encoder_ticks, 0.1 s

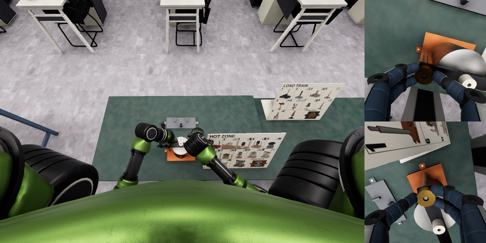R joints -47 -23 128 -34 -84 -121, 301 -73 192, -1 0 -100, -97 25 1, 20, tips 0 -20 144, 12 17 145, -12 18 146. L joints -19 -24 128 34 -85 120, 301 83 192, 0 2 -100, 15 -99 -2, 21, tips 0 20 144, 12 -18 146, -12 -19 146. Torso joints 805. Base. Head 0 66. Camera 91 -1 968, 41 0 -91, 0 -100 0
1514,1782,3502,1662,1091,666,20,0,-20,144,12,17,145,-12,18,146,1834,1772,3510,2436,1083,3414,21,0,20,144,12,-18,146,-12,-19,146,805,0,0,2048,2047,2797

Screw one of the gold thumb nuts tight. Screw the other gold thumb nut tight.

1490,1860,3445,1572,814,981,6,0,-7,140,12,9,143,-12,7,143,1858,1853,3451,2525,799,3097,6,0,13,142,12,-12,145,-12,-13,145,805,0,0,2048,2047,2797
